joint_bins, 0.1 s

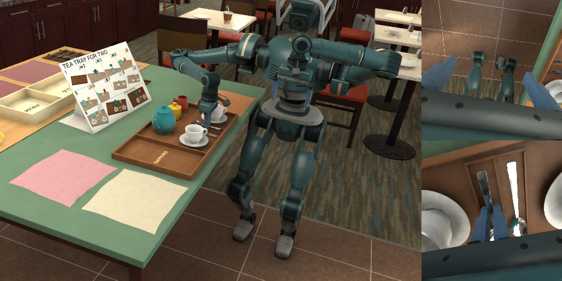R joints 61 67 -67 128 -101 94 142, 346 -262 26, 0 0 -100, 99 11 0, 7. L joints 121 28 -94 99 -62 96 -109, 408 84 259, 0 0 -100, 0 -100 0, 110. Torso joints 327. Base. Camera 1727 359 810, -80 -35 -49, -44 90 8

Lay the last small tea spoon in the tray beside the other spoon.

128 128 128 128 128 128 128 12 128 128 128 128 128 128 128 255 128 128 128 128
